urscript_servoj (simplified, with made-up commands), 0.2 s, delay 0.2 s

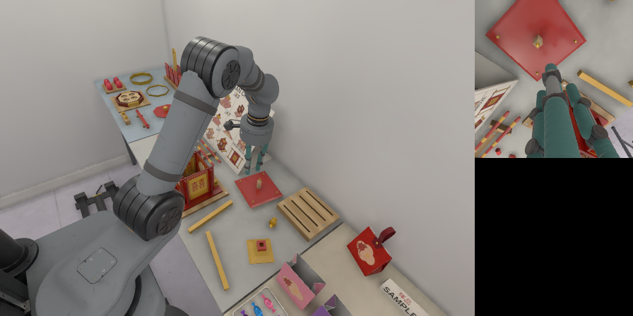R joints -22 4 34 96 -16 58 11, 577 174 895, -1 0 -100, -15 -99 0, 32. Torso joints 721. Base. Camera 165 -252 1505, 45 56 -70, 80 -59 5
servoj([-0.3796, 0.0764, 0.6005, 1.6796, -0.2726, 1.0159, 0.1835])
rq_move(191)
set_torso([0.721])
set_base([0.000, 0.000, 0.0000])

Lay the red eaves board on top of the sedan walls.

servoj([-0.3435, 0.0884, 0.7899, 1.5351, -0.2577, 0.9531, 0.1874])
set_base([0.000, 0.000, 0.0001])
